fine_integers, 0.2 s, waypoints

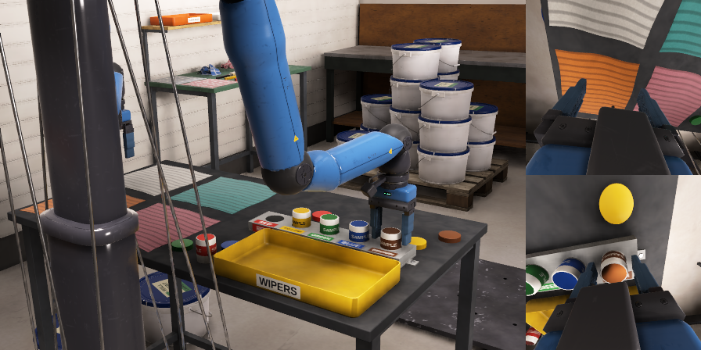R 475 -302 902, 0 0 -100, 1 -100 0, 64. L 420 550 997, 0 0 -100, 0 -100 0, 94. Base. Camera -801 -908 1485, 76 58 -30, 60 -80 -3
47464,-30218,90245,31400,113,-49,6402,41970,55040,99691,-31415,0,9,9400,0,0,0

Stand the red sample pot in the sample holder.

47484,-30216,92033,31416,-2,-4,6402,41966,55046,99696,-31414,0,4,9400,35,21,-1
